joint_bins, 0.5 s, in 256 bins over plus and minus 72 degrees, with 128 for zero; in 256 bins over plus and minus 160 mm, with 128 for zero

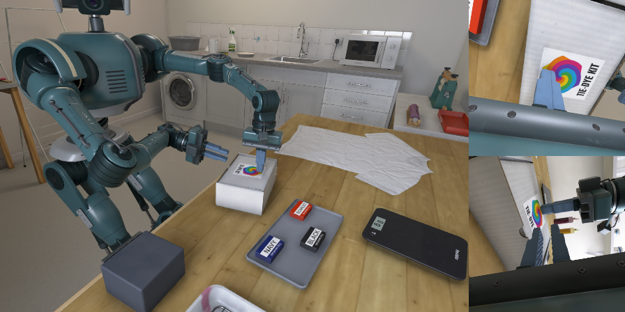R joints 58 18 -102 115 -26 -99 7, 460 -6 117, 98 3 -17, 17 2 99, 14. L joints 89 -2 -102 45 98 -81 -43, 580 -1 96, 0 -1 -100, -100 -2 0, 0. Torso joints 343. Base. Camera 755 -752 506, -30 85 -44, 94 34 3

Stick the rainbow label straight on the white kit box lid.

129 128 128 128 128 128 128 32 131 136 123 150 129 133 142 0 128 128 128 128
